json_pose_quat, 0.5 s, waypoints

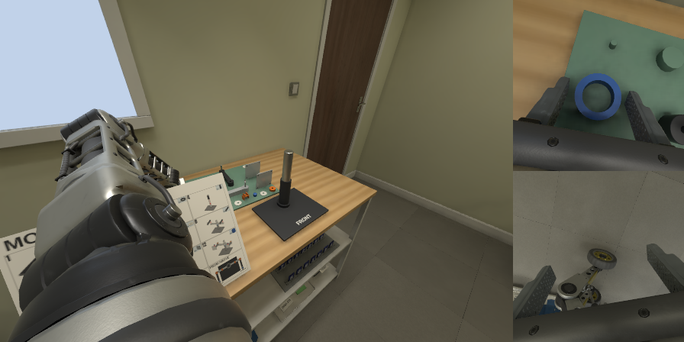R 100 -500 791, 0 0 -100, -87 -50 0, 110. L 136 809 805, 1 65 -76, 100 -3 0, 68. Base. Head 55 30. Camera 92 74 1292, 50 71 -50, 82 -57 0
{"right": {"position": [0.100, -0.500, 0.791], "rotation": [0.001, 0.866, -0.500, 0.000], "gripper": 0.110}, "left": {"position": [0.136, 0.809, 0.805], "rotation": [0.241, -0.673, -0.655, -0.245], "gripper": 0.068}, "base": [0.000, 0.000, 0.000], "head": [0.960, 0.522]}

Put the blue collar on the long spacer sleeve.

{"left": {"position": [0.137, 0.810, 0.806], "gripper": 0.040}}
